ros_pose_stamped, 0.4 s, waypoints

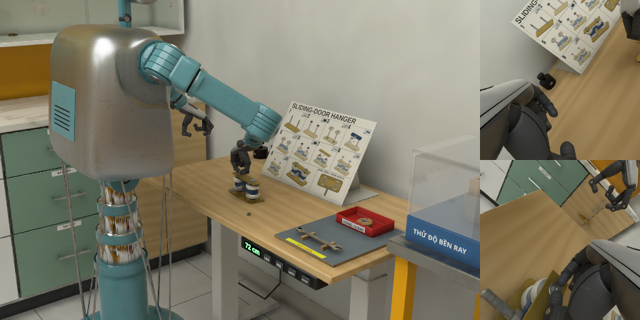R 434 -69 68, 0 -1 -100, 6 100 -1, 3, tips 18 32 106, 18 57 108, 7 43 74. L 427 194 142, 0 0 -100, -94 34 0, 27, tips 16 -18 106, 17 -76 107, 6 -44 74. Base. Camera -743 -1645 749, 57 76 -31, 80 -60 0
right_pose: {position: {x: 0.4343, y: -0.0692, z: 0.0684}, orientation: {x: 0.031, y: 1.000, z: -0.003, w: 0.002}}
right_gripper: {position: 0.0031}
right_thumb: {thumb_x: 0.0178, thumb_y: 0.0322, thumb_z: 0.1064}
right_index: {index_x: 0.0184, index_y: 0.0573, index_z: 0.1082}
right_middle: {middle_x: 0.0067, middle_y: 0.0433, middle_z: 0.0737}
left_pose: {position: {x: 0.4274, y: 0.1943, z: 0.1418}, orientation: {x: -0.574, y: 0.819, z: -0.002, w: 0.001}}
left_gripper: {position: 0.0270}
left_thumb: {thumb_x: 0.0165, thumb_y: -0.0180, thumb_z: 0.1062}
left_index: {index_x: 0.0165, index_y: -0.0763, index_z: 0.1075}
left_middle: {middle_x: 0.0064, middle_y: -0.0436, middle_z: 0.0740}
base: {forward: 0.0000, left: 0.0000, turn_left: 0.000}

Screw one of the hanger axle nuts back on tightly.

right_pose: {position: {x: 0.4339, y: -0.0688, z: 0.0671}, orientation: {x: 0.088, y: 0.996, z: -0.002, w: 0.000}}
right_gripper: {position: 0.0004}
right_thumb: {thumb_x: 0.0178, thumb_y: 0.0350, thumb_z: 0.1053}
right_index: {index_x: 0.0184, index_y: 0.0555, index_z: 0.1065}
right_middle: {middle_x: 0.0066, middle_y: 0.0433, middle_z: 0.0707}
left_pose: {position: {x: 0.4274, y: 0.1943, z: 0.1416}, orientation: {x: -0.574, y: 0.819, z: -0.002, w: 0.001}}
left_thumb: {thumb_x: 0.0164, thumb_y: -0.0180, thumb_z: 0.1060}
left_index: {index_x: 0.0162, index_y: -0.0770, index_z: 0.1076}
left_middle: {middle_x: 0.0064, middle_y: -0.0437, middle_z: 0.0737}
